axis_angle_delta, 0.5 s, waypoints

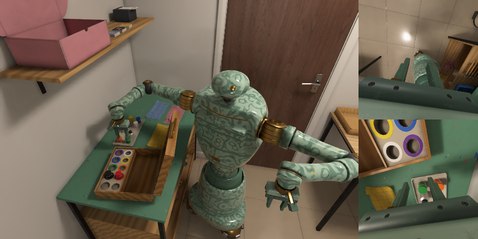R 398 -532 894, -1 0 -100, 51 -86 0, 47. L 344 369 947, 0 0 -100, 37 -93 0, 41. Base. Camera 944 355 1750, -63 -50 -60, -61 79 -2

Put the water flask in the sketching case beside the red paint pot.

right position: -9.1 -5.4 -1.0; rotation: 0.25 0.97 -0.01 0.7; gripper: 5.0
left position: 0.0 0.0 0.0
